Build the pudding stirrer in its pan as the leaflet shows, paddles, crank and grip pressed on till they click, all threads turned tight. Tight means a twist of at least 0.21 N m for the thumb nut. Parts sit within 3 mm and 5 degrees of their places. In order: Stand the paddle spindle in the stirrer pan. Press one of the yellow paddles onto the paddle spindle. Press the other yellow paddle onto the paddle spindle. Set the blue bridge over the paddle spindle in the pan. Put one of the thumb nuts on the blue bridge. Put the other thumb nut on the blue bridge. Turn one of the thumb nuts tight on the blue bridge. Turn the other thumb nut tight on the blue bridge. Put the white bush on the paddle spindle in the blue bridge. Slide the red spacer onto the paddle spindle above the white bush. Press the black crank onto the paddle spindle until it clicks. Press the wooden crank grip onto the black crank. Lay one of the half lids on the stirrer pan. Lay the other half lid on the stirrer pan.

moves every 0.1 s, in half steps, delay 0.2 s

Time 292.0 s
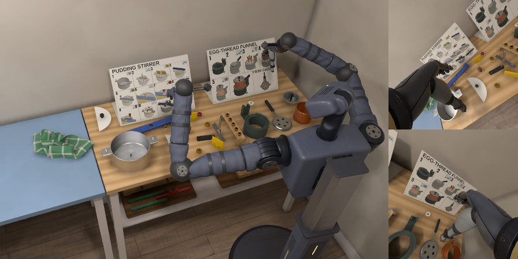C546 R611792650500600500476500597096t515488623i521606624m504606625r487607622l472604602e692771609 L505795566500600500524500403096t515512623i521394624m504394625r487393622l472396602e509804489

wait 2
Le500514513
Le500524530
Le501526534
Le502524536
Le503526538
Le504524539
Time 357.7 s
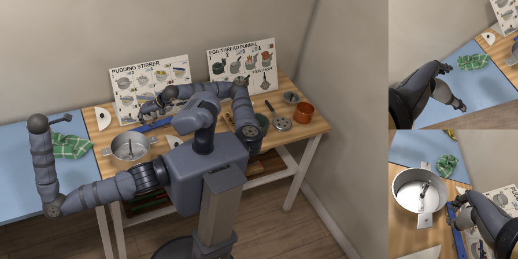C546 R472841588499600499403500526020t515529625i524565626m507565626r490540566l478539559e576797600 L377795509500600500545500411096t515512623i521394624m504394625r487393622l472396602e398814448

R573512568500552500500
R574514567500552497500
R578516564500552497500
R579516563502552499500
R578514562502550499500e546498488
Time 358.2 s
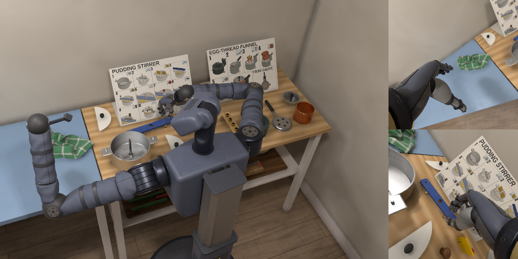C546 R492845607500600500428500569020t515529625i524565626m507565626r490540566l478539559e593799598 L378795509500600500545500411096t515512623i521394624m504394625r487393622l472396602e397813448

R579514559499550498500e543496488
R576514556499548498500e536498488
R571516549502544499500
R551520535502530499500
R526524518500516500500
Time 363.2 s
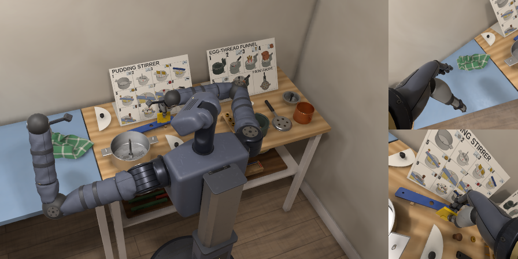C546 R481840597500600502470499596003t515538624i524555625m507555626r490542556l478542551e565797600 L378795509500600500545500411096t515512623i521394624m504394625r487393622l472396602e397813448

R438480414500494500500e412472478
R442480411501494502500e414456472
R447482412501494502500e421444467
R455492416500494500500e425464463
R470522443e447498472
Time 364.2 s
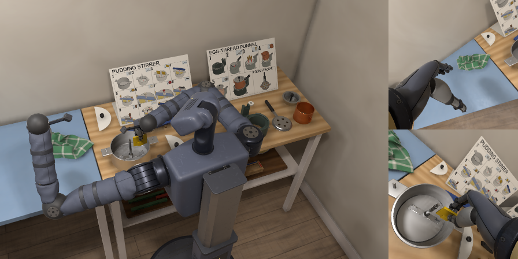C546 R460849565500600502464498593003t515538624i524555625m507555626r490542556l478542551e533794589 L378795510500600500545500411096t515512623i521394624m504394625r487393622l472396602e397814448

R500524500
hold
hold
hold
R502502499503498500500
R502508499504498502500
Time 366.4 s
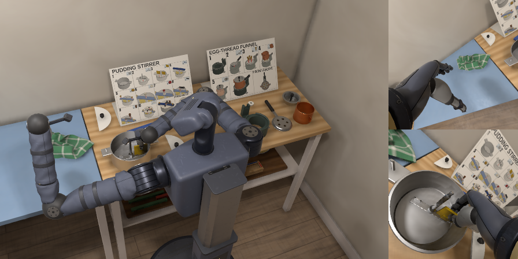C546 R460862565498600504463495593000t516539624i526554625m505555625r490543556l478542551e533800588 L378795509500600500545500411096t515512623i521394624m504394625r487393622l472396602e397813448

R499522498499500498500
R499526498
R500528500
R500526500
hold
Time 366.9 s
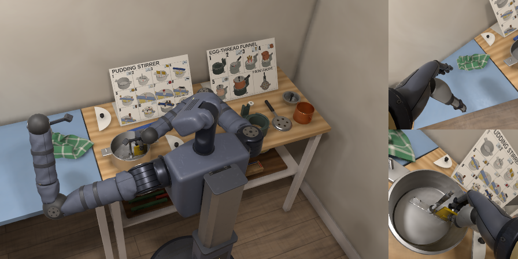C546 R460862565498600505464495593000t515538624i527553625m506554625r490543556l478542551e533801588 L378794509500600500545500411096t515512623i521394624m504394625r487393622l472396602e397814448

hold
R500512500
R500500500
R499492498
R499486498
R500486497
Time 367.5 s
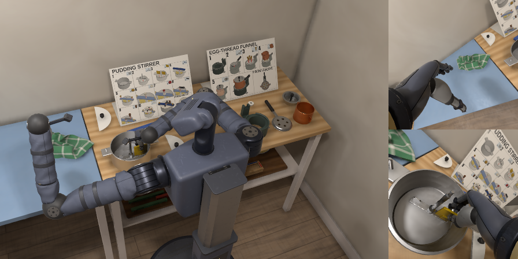C546 R460862565499600504463496593001t516538624i527553625m506554625r490543556l478542551e533800588 L377795510500600500545500411096t515512623i521394624m504394625r487393622l472396602e397814448

R502492499
hold
R501496502
hold
R502504499
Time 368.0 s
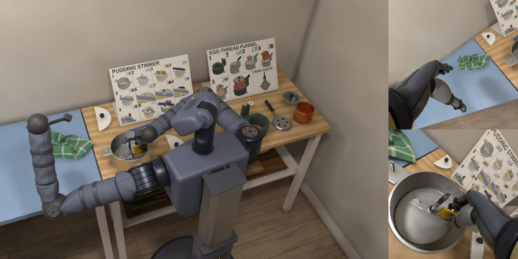C546 R460860565499600504463496593001t516538624i527553625m506555625r490543556l478542551e533800588 L377795509500600500545500411096t515512623i521394624m504394625r487393622l472396602e397813448

R502512499t503528488i494487495m500487493
Rt501510497i498496499m500495498
R499502498t500499500i500501500m499501500
Rt500498500i501502500m499502500
R499500498500498500500t500497499i501503499m499503499
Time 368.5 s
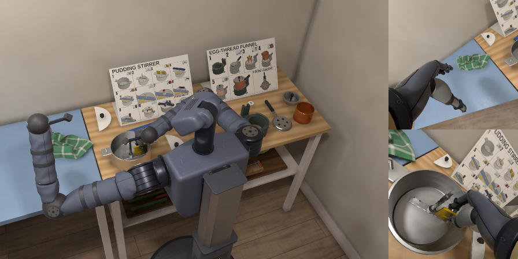C546 R460862565499600504463496593003t516537625i527554626m507555626r490543556l478542551e533801588 L378795510500600500545500411096t515512623i521394624m504394625r487393622l472396602e397813448

Rt500497499i501504499m499504499
Rt500495500i499508500m499506500r500498503l501499504
Ri498506500m500505500r500497504l500499503
Rr500499505l501498506
Ri497500500m501501500r500499503l500500503
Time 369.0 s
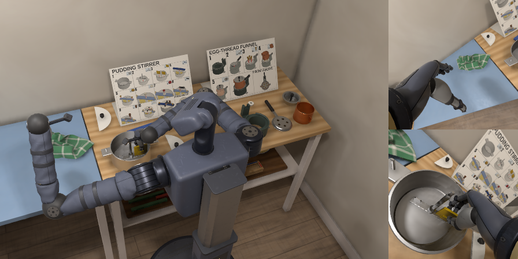C546 R460862565499600504462496593016t515532624i527562625m505562625r490541558l478541553e533801588 L378795509500600500545500411096t515512623i521394624m504394625r487393622l472396602e397813448

Rl500500503
Rr500500502l500500502
Rr500500502
Rr500500502
Rr500500502l501500501
Rr500500502
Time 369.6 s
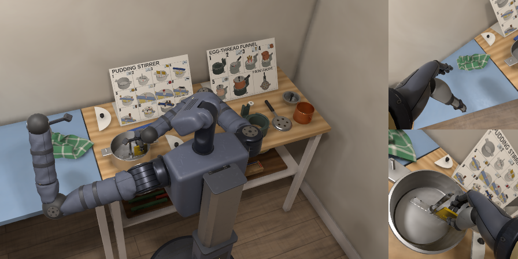C546 R460862565499600504462496593017t515530624i524562625m506563625r490540564l478540558e533801588 L378795509500600500545500411096t515512623i521394624m504394625r487393622l472396602e397813448

Rr500500502 Lr500502500
Rl500499501 Li501500500m501500500r500520501l501508504
Li502500500r501552487l503537506
Lm502500500r502563458l507561486
Li502500500r502543447l506554460
Lr502515460l505528455
Lr501501486l501504473
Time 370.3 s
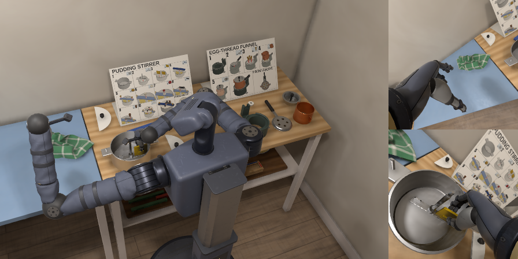C546 R460862565499600504463496593017t515530624i524562625m506563625r490540566l478539560e533801588 L378795509500600500545500411096t515512623i523395624m506394625r489455595l476448601e397813448

Lr500500498l500500491
R502498499 L501498502t500496501i500507501m500504500r500500497l500499495
R502480499 L510496513500502500500t500488501i500515501m500512500e500486487
R501458502 L521494529500504500500t500489501i500514501m500512500e500464473
R505434506 L538504551500508500500t500487500i500511500m500512500e498456474
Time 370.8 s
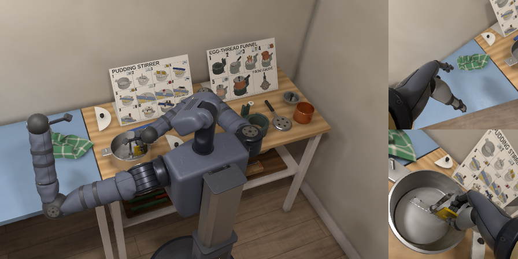C546 R460861565499600504462496593017t515530624i524562625m506563625r490540566l478539560e533799589 L378794510500600500545500411096t515510624i524399625m506396625r490460568l479461561e397812447

R514422515500502500500 L552518571500512500500t500488500i500511500m500512500e496462488
R532438543498504501500 L559522583502514499500t500487500i500511500m500512500e491474514
R551464572499506498500e571474535 L560524590502512499500t500487500i500511500m500512500e485498551
R560482585499508498500 L562524594502512499500t500489500i500512500m500512500
R563486585498508501500 L564524592503514500500t500490500i500512500m500512500
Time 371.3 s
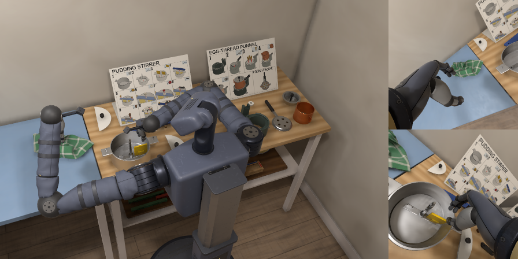C546 R465845571499600504464496593017t515530624i524562625m506563625r490540566l478539560e543790594 L390798527500600499537499407057t515490624i524419626m506416625r490460566l479461560e395804448

R565488581498508501500e591490525 L563524588503514500500t500491500i500511500m500512500
R566486578500508500500e588484517 L562522584500514500500t500491500m500507500e500510580
R567486577500508500500 L562524584500514500500t500492500m500505500e502504573
R569486576499508498500 L564526582502514499500t500497500m500503500e510514580
R570484578499508498500 L568526582502514499500i500501500m500501500
